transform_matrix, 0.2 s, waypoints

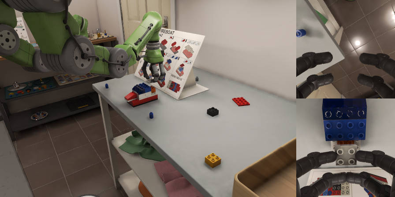R 536 -6 82, -3 1 -100, 14 99 0, 25, tips 18 -19 131, 18 21 131, -18 6 130, -18 -5 130. L 379 360 76, 0 0 -100, -76 65 0, 37, tips 18 26 130, 18 -26 131, -18 -26 130, -18 26 131. Base. Camera -69 -765 469, 54 72 -44, 78 -62 -7
right matrix: -0.989 0.144 -0.029 0.536 0.144 0.990 0.006 -0.006 0.030 0.002 -1.000 0.082; gripper: 0.025; thumb: 0.018 -0.019 0.131; index: 0.018 0.021 0.131; middle: -0.018 0.006 0.130; ring: -0.018 -0.005 0.130
left matrix: -0.653 -0.757 -0.001 0.379 -0.757 0.653 -0.002 0.360 0.002 0.000 -1.000 0.076; gripper: 0.037; thumb: 0.018 0.026 0.130; index: 0.018 -0.026 0.131; middle: -0.018 -0.026 0.130; ring: -0.018 0.026 0.131
base: 0.000 0.000 0.000

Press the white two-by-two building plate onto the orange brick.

right matrix: -0.990 0.140 -0.032 0.537 0.140 0.990 0.004 -0.007 0.032 -0.001 -0.999 0.082; gripper: 0.011; thumb: 0.018 -0.013 0.127; index: 0.018 0.011 0.126; middle: -0.018 -0.003 0.124; ring: -0.018 0.004 0.124
left matrix: -0.654 -0.756 0.000 0.379 -0.756 0.654 0.003 0.360 -0.002 0.002 -1.000 0.076; gripper: 0.036; thumb: 0.018 0.026 0.129; index: 0.018 -0.025 0.129; middle: -0.018 -0.025 0.129; ring: -0.018 0.027 0.130
base: 0.000 -0.001 0.000
